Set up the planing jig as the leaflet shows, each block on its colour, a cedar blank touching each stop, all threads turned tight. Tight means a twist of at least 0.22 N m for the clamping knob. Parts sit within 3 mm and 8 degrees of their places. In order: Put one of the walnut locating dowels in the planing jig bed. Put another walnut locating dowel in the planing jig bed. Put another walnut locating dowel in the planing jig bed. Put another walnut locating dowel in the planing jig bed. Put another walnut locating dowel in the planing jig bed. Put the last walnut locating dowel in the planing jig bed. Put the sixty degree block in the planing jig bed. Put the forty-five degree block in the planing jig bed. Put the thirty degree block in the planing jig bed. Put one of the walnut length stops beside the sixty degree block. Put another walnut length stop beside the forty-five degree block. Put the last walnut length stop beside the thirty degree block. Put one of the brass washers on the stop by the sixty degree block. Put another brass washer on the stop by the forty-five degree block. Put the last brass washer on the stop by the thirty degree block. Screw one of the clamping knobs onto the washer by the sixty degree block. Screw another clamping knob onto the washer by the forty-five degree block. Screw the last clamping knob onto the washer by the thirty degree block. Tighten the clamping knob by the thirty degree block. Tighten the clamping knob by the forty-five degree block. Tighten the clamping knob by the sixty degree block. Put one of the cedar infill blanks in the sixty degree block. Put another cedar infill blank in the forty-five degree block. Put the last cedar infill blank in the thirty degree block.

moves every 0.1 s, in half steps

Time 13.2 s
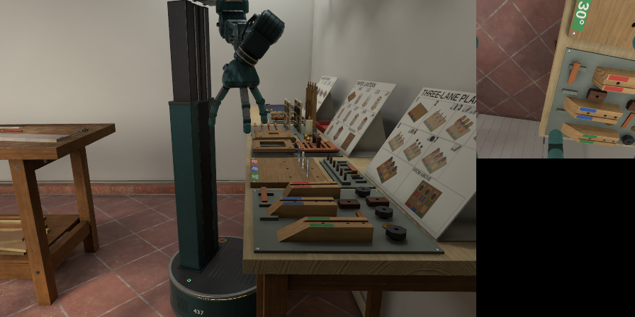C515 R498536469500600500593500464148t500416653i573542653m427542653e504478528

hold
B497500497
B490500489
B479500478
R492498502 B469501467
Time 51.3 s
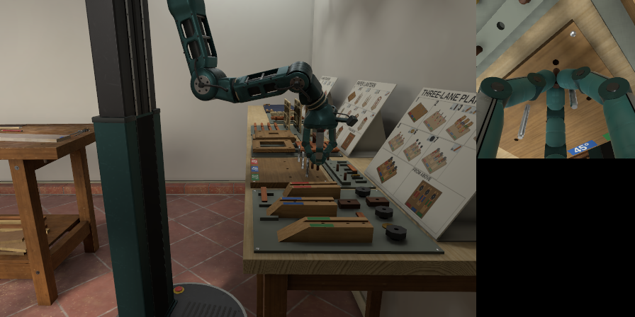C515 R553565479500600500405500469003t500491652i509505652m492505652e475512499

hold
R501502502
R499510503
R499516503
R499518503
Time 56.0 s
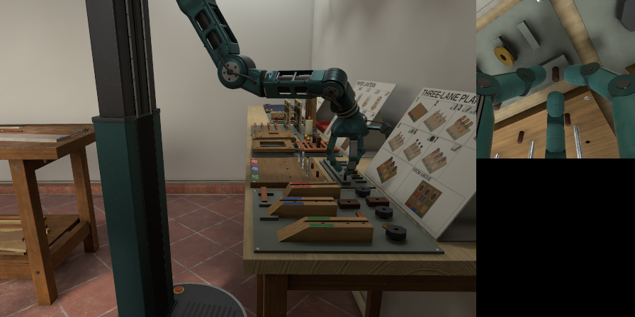C515 R571570473500600500412500453022t500480652i516510653m483510652e496503490

R500520500
hold
R500502500
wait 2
Rt500503500i497498500m502499500
Rt500505500i495497500m504498500
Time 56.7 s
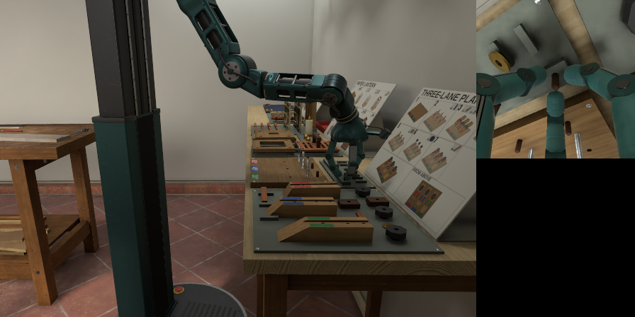C515 R571573472500600500412500453020t500482652i515509653m484509652e496503490

hold
Rt500505500i495497500m504498500
Rt500505500i495497500m504498500
Rt500505500i495497500m504498500
Rt500505500i495497500m504497500
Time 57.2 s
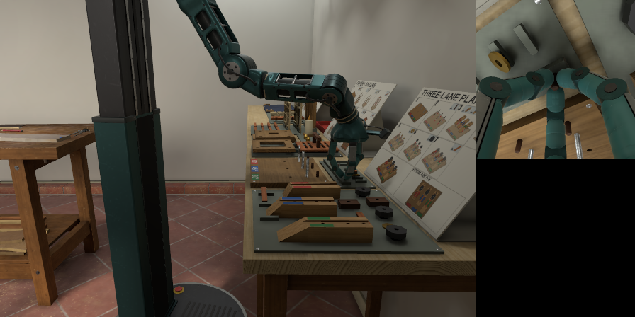C515 R571573472500600500412500453006t500489653i509505653m489506653e496503490

Rt500501500i498499499m501500500
Rt500504498i494496496m506497497
Rt500508495i489493492m511494493
Rt500511494i486492491m514492491
hold
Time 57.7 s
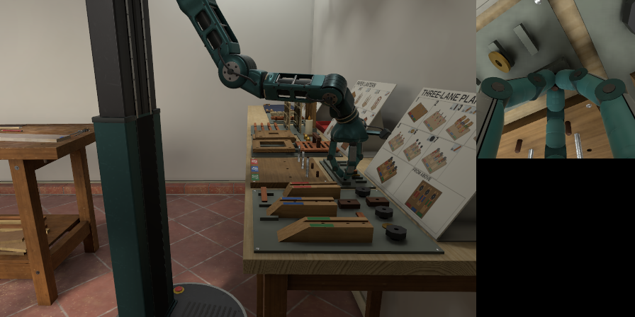C515 R571573472500600500412500453003t500491652i507504652m490506652e496503490

Rt500509495
hold
hold
R500488500
R498476501
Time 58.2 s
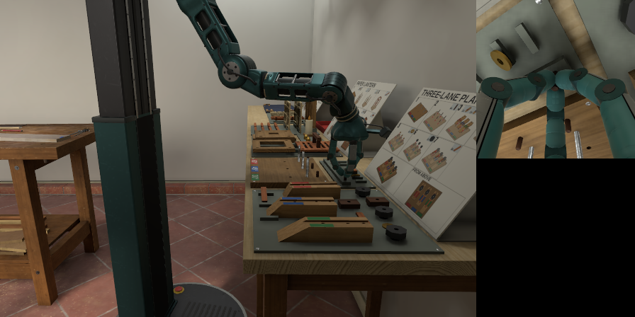C515 R571571472500600500412500453003t500491652i507504652m490506652e496503490

R490462502
R478450505
R456444510
R432444513
R416452516
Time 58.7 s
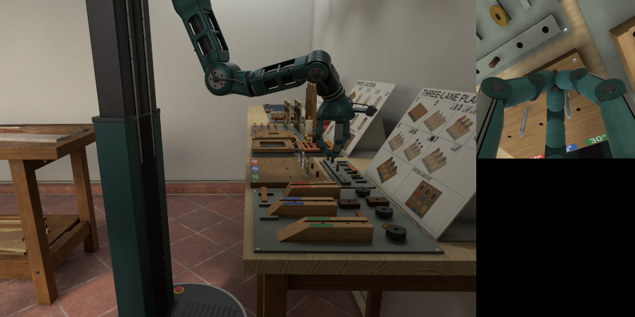C515 R560557475501600500412501453003t500491652i507504652m490506652e486508494

R410462518
R406480520
R408502519
R424530515
R444552511
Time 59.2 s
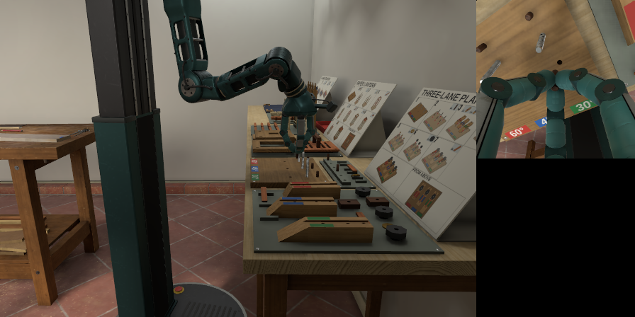C515 R536557479501600500412500453003t500491652i507504652m490506652e466514502

R468554507
R488542503
R498524501
R500508500
hold
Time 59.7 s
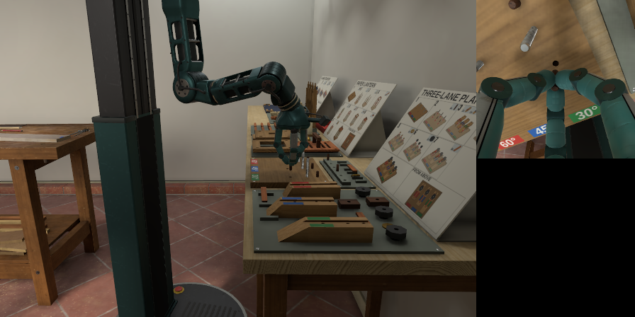C515 R534565480500600500412500453003t500491652i507504652m490506652e461514505

hold
R500508500
R500516500
R500518500
R500516500
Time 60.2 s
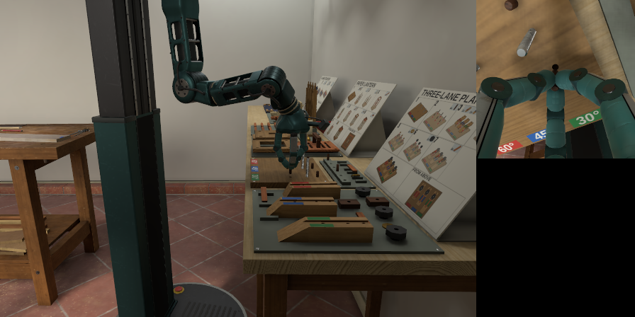C515 R533568480500600500412500453003t500491652i507504652m490506652e461514505

R500512500
R500510500
R500508500
R500508500
R500510500
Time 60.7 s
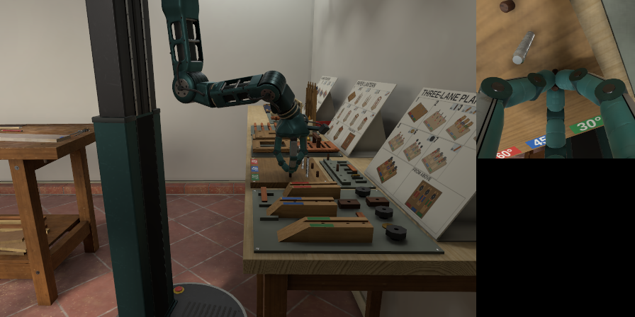C515 R533571480500600500412500453003t500491652i507504652m490506652e461514505

R500512500
R500512500
R500510500
hold
hold
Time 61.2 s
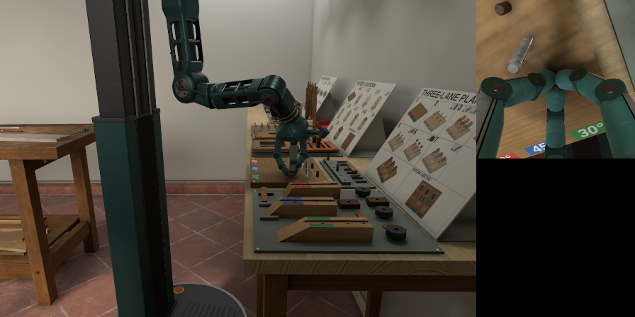C515 R534573480500600500412500453003t500491652i507504652m490506652e461514505

hold
Rt500505497i493497496m507496496
Rt500500499i499500500m501500500
Rt500499500i501500500m499500500
Rt500499500i501501500m499501500
Rt500498500i502501499m498501499
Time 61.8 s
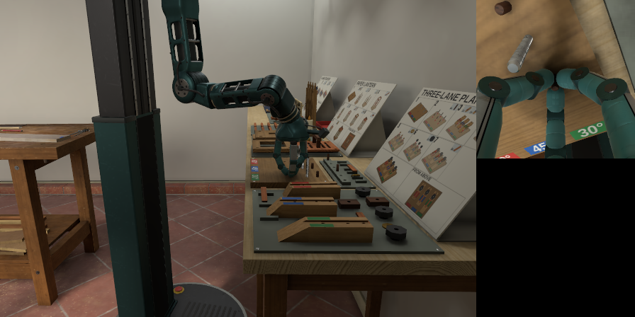C515 R533573480500600500412500453007t500489652i509505653m488507653e461514505

Rt500497500i502501500m498501500
Rt500492500i508505500m493504500
Rm495503500
hold
hold
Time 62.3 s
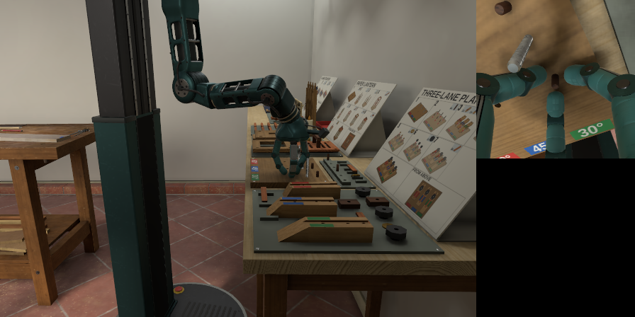C515 R533573480500600500412500453022t500481652i517510652m483510652e461514505

hold
hold
R500490500
R500468500
R509446505
R526428511
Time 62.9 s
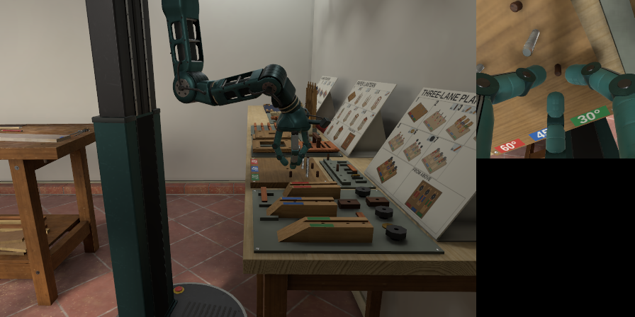C515 R535565481500600500412500453023t500481652i517510653m483510652e461514505

R553430517
R578452526
R594478532
R599498534
R595514534
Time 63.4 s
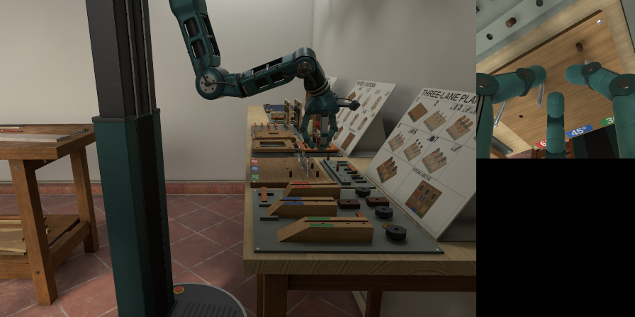C515 R558556488499600500412499453023t500481652i517510653m483510652e479511500

R587526531
R569530525
R546530516
R525524507
hold
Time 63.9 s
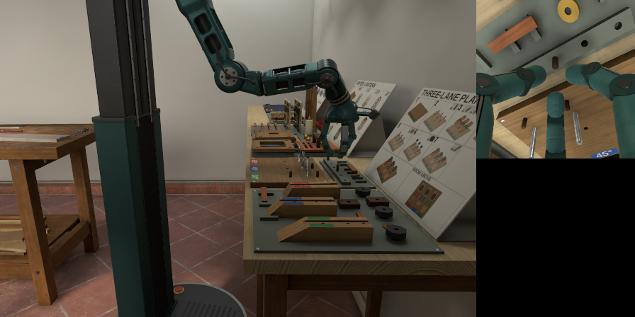C515 R572564494499600500412499453023t500481652i517510653m483510652e492507500

hold
hold
R500500500
R500502500
R500516500
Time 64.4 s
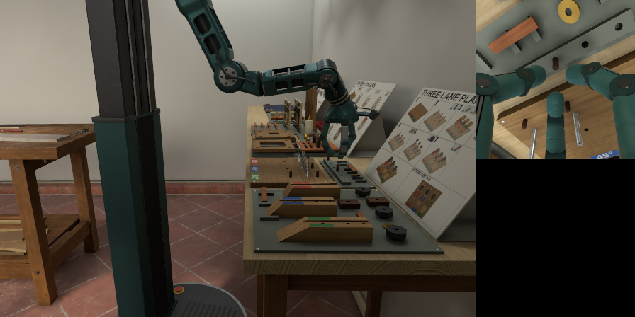C515 R572564494500600500412500453023t500481652i517510653m483510652e492507500

R502528499
R502532499
R500532500
R500526500
R500518500
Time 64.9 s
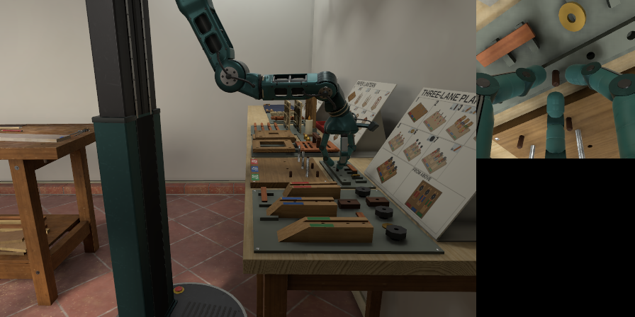C515 R572572494500600500412500453023t500481652i517510653m483510652e492506499

R500510500
hold
hold
hold
Rt500504501i496497500m504498501
hold
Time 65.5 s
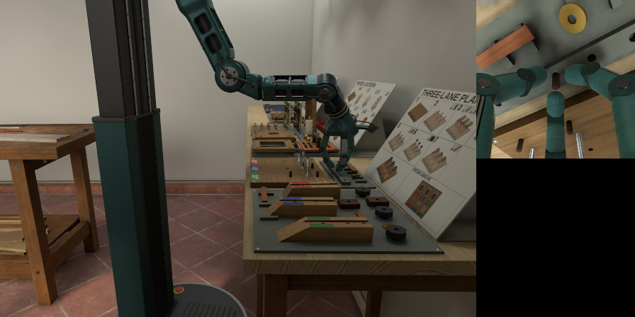C515 R572573494500600500412500453020t500482653i516509653m484509653e492506499

Rt500504500i495497500m504498500
Rt500506500i495497500m505497500
Rt500506500i495497500m505497500
Rt500505500i495497500m505497500
Rt500506500i495497500m506497500
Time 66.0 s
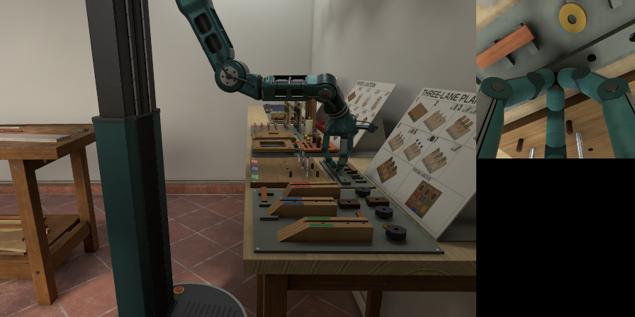C515 R572573494500600500412500453006t500489653i510506653m490506653e492506499

Rt500502499i497498498m503498498
Rt500506497i492495495m508495495
Rt500510494i487493491m513492491
Rt500511493i486492490m515491490
Ri487492491
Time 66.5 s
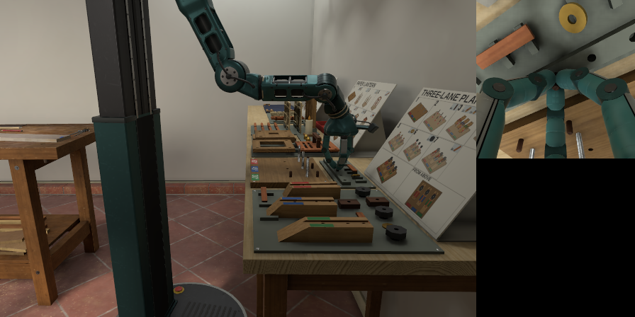C515 R572573494500600500412500453003t500491652i508505652m491505653e492506499

Rt500510494m514492491
Rt500510495i487493492
hold
R500494500
R500484500
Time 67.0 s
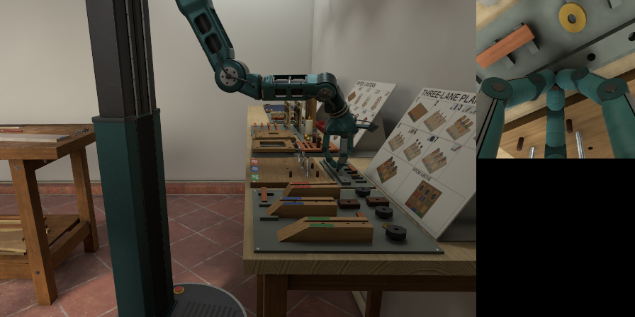C515 R572572494500600500412500453003t500491652i508505652m491505652e492506499

R494470500
R488454503
R468446507
R442442511
R424446515
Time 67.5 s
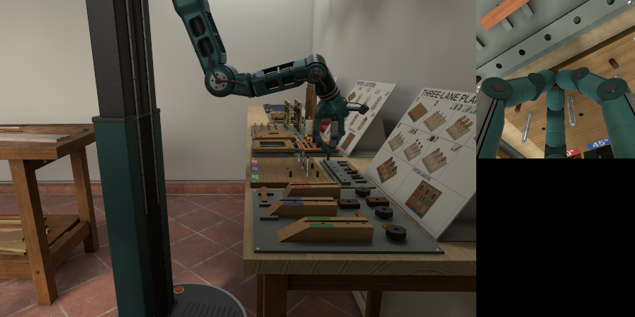C515 R563558495501600500412501453003t500491652i508505652m491505652e485510501

R414456517
R407472517
R404490519
R414516517
R432544513
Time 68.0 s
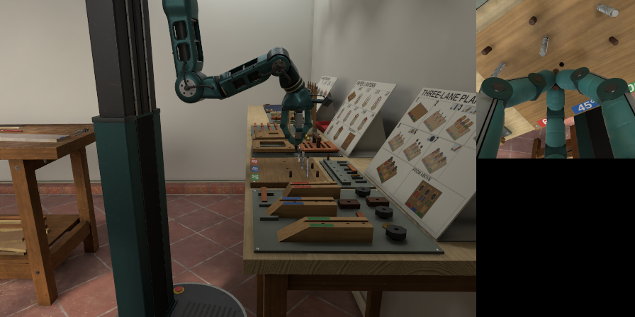C515 R539556500501600500412501453003t500491652i508505652m491505652e462514506

R456554508
R480548504
R496534500
R500516500
hold
